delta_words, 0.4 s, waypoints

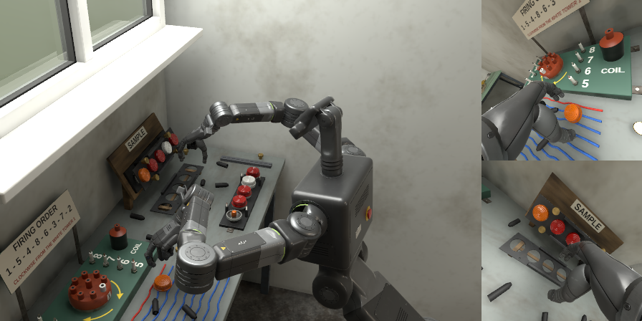R -160 967 1648, 0 100 0, -97 0 23, 73, tips 15 3 124, 24 90 126, 6 91 125, -10 40 66, -22 39 60. L -204 1033 1164, 0 100 0, 90 0 44, 73, tips 15 -2 124, 24 -91 126, 6 -90 125, -10 -40 66, -21 -39 59. Base. Camera 1132, 1 51 86, 100 -2 0

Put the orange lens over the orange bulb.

R left 1 down 1 tipaway 0 close 1t500500500i500500500m500499500r500500500l500500500 L left 13 down 28 near 22 ccw 3 close 1t500500500i500499500m500500500r500500500l499500499 B500500500
